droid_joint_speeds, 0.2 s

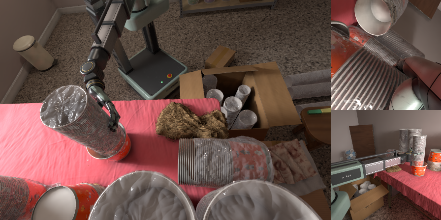R joints 50 88 123 123 -87 29 -4, 661 -612 965, 53 -85 1, 85 53 -1, 96, tips 16 -15 120, 22 116 117, 5 117 118, -12 116 116. Torso joints 488. Camera 1032 -534 1450, -43 23 -87, 66 74 -13

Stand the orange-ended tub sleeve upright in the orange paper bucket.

[0.00, 0.00, 0.000, 0.000, 0.00, 0.00, 0.00, 0.00, 0.007, 0.002, 0.004, 0.000, 0.000, 0.000, -0.005, 0.000, 0.001, -0.006, -0.004, 0.004, 0.000]
